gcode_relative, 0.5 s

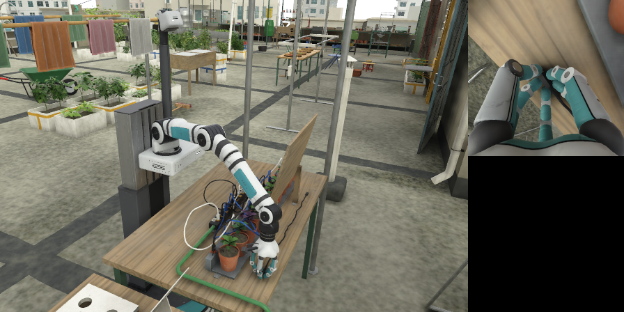R 709 -311 18, 0 -17 -99, 0 99 -17, 28, tips 0 -24 147, 13 -4 147, 12 16 147, -13 18 146, -15 -5 148. Base. Camera 1026 -1334 983, -37 84 -40, 91 42 3

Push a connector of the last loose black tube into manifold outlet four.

G91 G1 X0.0 Y-12.1 Z3.6 A-5.8 B0.1 C0.0 S10.4
M100 (thumb) 0.0 3.4 -1.9
M100 (index) -1.0 0.1 -2.0
M100 (middle) -2.8 -4.6 -2.2
M100 (ring) 3.3 -3.5 -2.5
M100 (little) 6.7 1.6 -1.9
